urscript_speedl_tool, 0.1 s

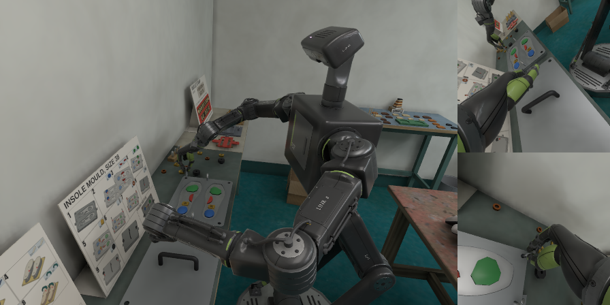R -158 629 1112, 1 100 0, -93 0 37, 3, tips 15 37 124, 24 53 125, 7 56 125, -10 42 57, -22 41 52. L -102 617 610, 0 100 1, -12 1 -99, 0, tips 65 -95 79, 23 -80 105, 5 -84 111, -13 -78 106, -31 -68 91. Base. Camera 699, 2 44 90, 100 -5 0

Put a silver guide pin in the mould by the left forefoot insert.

speedl(in_tool([0.004, -0.004, 0.012, -0.08, 0.05, 0.00]), a=5) # right
rq_move(255) # right
set_thumb([0.000, 0.000, 0.000]) # right
set_index([0.000, 0.000, 0.000]) # right
set_middle([0.000, 0.000, 0.000]) # right
set_ring([0.000, 0.000, 0.000]) # right
set_little([0.000, 0.000, 0.000]) # right
speedl(in_tool([0.000, 0.000, 0.000, 0.00, 0.00, 0.00]), a=5) # left
rq_move(255) # left
set_thumb([0.000, 0.000, 0.000]) # left
set_index([0.000, 0.000, 0.000]) # left
set_middle([0.000, 0.000, 0.000]) # left
set_ring([0.000, 0.000, 0.000]) # left
set_little([0.000, 0.000, 0.000]) # left
set_base([0.000, 0.000, 0.00])
